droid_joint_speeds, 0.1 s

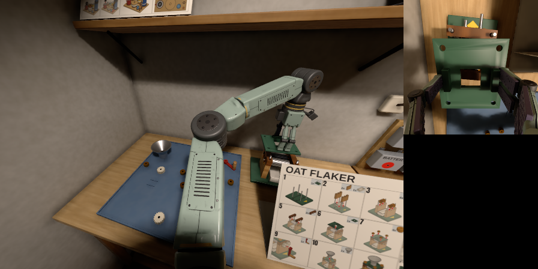R joints -3 109 79 69 75 107 30, 713 -328 209, 0 0 -100, -98 19 0, 91. Torso joints 603. Base. Camera 245 1 551, 83 1 -56, 1 -100 0

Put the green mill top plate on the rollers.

[0.16, -0.11, 0.09, -0.05, 0.08, -0.09, 0.17, 0.32, 0.000, 0.000, 0.000, 0.00]
